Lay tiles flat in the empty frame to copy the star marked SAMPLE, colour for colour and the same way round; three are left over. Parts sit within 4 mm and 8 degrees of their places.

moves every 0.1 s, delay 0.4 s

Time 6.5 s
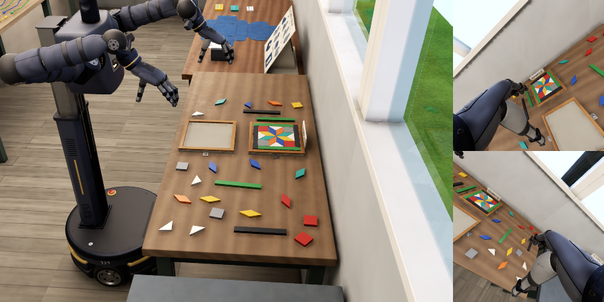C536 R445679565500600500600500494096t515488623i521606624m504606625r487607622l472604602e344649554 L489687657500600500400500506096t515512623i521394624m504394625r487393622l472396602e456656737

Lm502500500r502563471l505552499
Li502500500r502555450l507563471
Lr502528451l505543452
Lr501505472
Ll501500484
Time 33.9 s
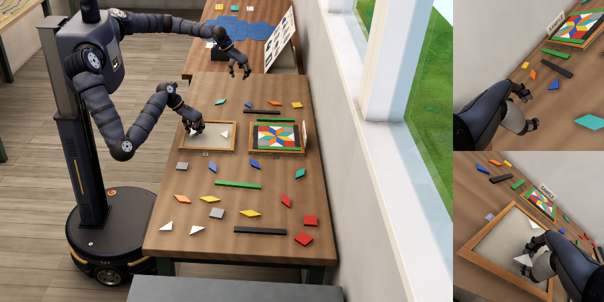C536 R465767656500600500600500493020t515529624i524564625m506564625r490541559l478541554e406745589 L515749749501600500405501532042t515482624i524425625m506425625r490460566l478461559e425704801

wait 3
R499501500
R499502501
R499504501
R499505501
R500505500
R500505500
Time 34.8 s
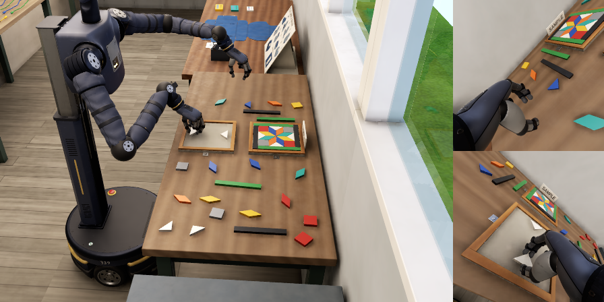C536 R465768657500600500600500493020t515529624i524564625m506564625r490541559l478541554e406746589 L515748749501600500405501531042t515482624i524425625m506425625r490460566l478461559e425704801

R500504500
R500503500
hold
hold
hold
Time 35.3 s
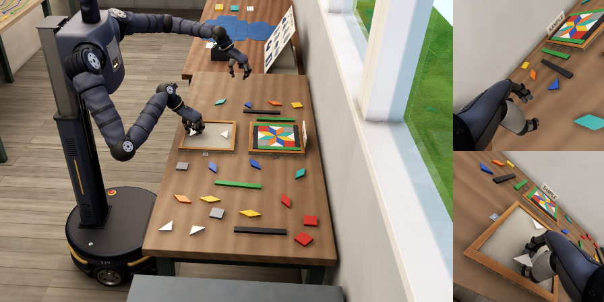C536 R465770657500600500600500493020t515529624i524564625m506564625r490541559l478541554e405746589 L515748749501600500405501531042t515482624i524425625m506425625r490460566l478461559e425704801

Rt501503500i499499500m500498500
Rt499500500i500499500m500499500
Rt500498500i500501500m500502500
Rt500497500i500503500m500503500
hold
Rm500502500
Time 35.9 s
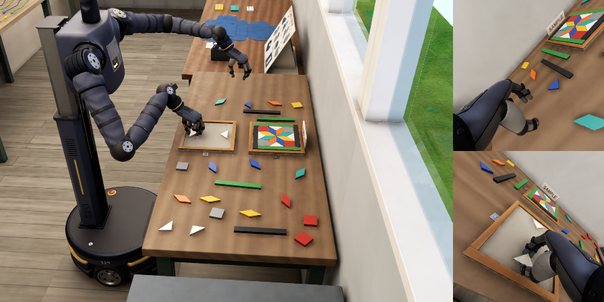C536 R465770657500600500600500493021t515528625i524564625m506565626r490541559l478541554e405746589 L515748749501600500405501532042t515482624i524425625m506425625r490460566l478461559e425704801

hold
Rt500498500
R500498499
R500491499
R500487496500502500500t501500500r500500502l500500501
R500488490500504500500t500501500i500501500r500499504
R501490477500509500500r500499504l500499502
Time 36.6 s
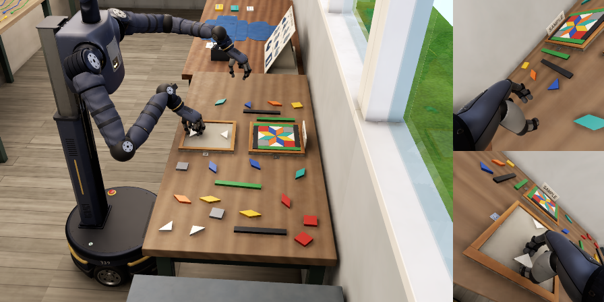C536 R465770657500600500600500493027t515525624i524567625m506568625r490541559l478541554e405746589 L515748749501600500405501532042t515482624i524425625m506425625r490460566l478461559e425704801

R503492463500514500500r500500504l501498503
R503494452500519500500r500500502l501498503e490491479
R503496444500522500500r500500502l501499503e488489476
R504497441500523500500l500500502
R504497440500523500500
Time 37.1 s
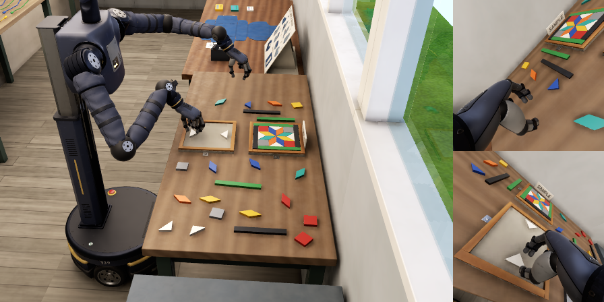C536 R465763650500600500599500483028t515525624i524568625m506568625r490540563l478541555e404744586 L515749749501600500405501532042t515482624i524425625m506425625r490460566l478461559e425704801

R504497440499523500500l500500501
R504498440499523500500
R504500440499524500500e490488483
R504501440500524500500e491487484
R504501441500523500500
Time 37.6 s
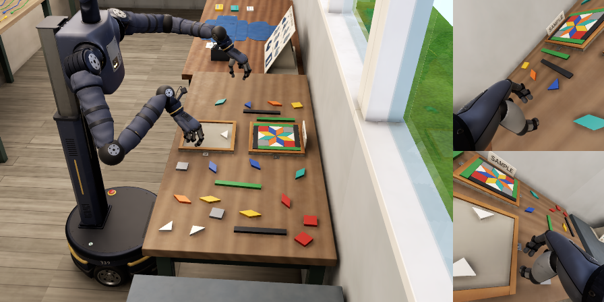C536 R467761620500600501584500446028t515525624i524568625m506568625r490540566l479539559e395739574 L515749749501600500405501532042t515482624i524425625m506425625r490460566l478461559e425704801

R504501441499523500500
R503502440499523500500
R504503440500524500500
R504504440500524500500e503491493
R504504440499523500500
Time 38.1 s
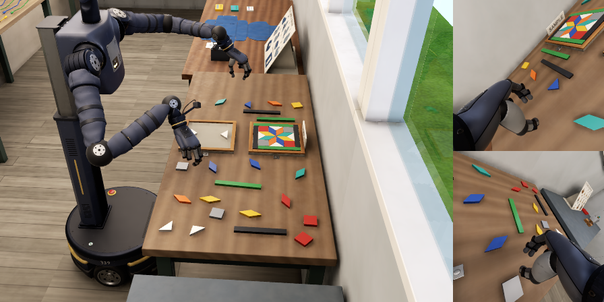C536 R469760588500600501554500416028t515525624i524568625m506568625r490540566l479539559e389734566 L515748749501600500405501532042t515482624i524425625m506425625r490460566l478461559e425704801

R504504440499523500500
R504506441499524500500
R504507441499524500500
R504508441499523500500
R504508445499521500500
